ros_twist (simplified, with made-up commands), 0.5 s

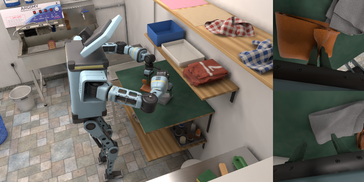R 528 -152 972, 24 12 -96, -56 83 -3, 69. L 459 67 937, -16 -21 -97, -67 -70 26, 8. Base. Camera -31 -1358 2092, 20 75 -64, 95 -30 -5

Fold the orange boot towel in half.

right_twist: {linear: {x: 0.000, y: 0.000, z: 0.000}, angular: {x: 0.00, y: 0.00, z: 0.00}}
right_gripper: {position: 0.069}
left_twist: {linear: {x: -0.006, y: -0.008, z: -0.012}, angular: {x: 0.00, y: 0.05, z: 0.00}}
left_gripper: {position: 0.006}
cmd_vel: {linear: {x: 0.000, y: 0.000}, angular: {z: 0.000}}
